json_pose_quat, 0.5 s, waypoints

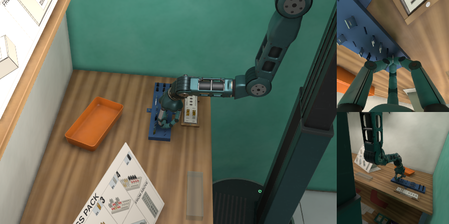R 431 12 43, 14 21 -97, -47 87 13, 0, tips 0 -8 153, 8 4 153, -7 4 152. Base. Camera 266 1198 1292, 9 -71 -70, -98 -19 6
{"arm": {"position": [0.431, 0.012, 0.043], "rotation": [0.092, -0.236, 0.963, 0.089], "gripper": 0.000, "thumb": [0.000, -0.008, 0.153], "index": [0.008, 0.004, 0.153], "middle": [-0.007, 0.004, 0.152]}, "base": [0.000, 0.000, 0.000]}

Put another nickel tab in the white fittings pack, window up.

{"arm": {"position": [0.429, 0.011, 0.070], "rotation": [0.094, -0.227, 0.965, 0.088], "thumb": [0.000, -0.002, 0.150], "index": [0.001, 0.000, 0.149], "middle": [-0.002, 0.002, 0.150]}}
